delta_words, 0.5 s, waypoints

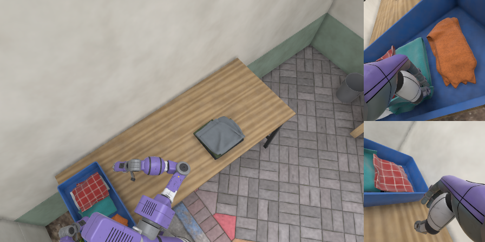R -483 1771 485, -14 99 9, -98 -15 13, 40, tips 15 20 124, 21 74 125, 4 74 125, -13 74 122. L -714 1927 154, -19 98 -8, -66 -19 -72, 0, tips 19 -46 121, 20 -60 126, 4 -52 122, -13 -51 121. Base. Camera 1983, -4 90 43, 100 5 0

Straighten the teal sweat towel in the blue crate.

R open 1t500500500m500500500 L near 5 tipaway 0t502471482i500526488m500506497r500501500 B500500500
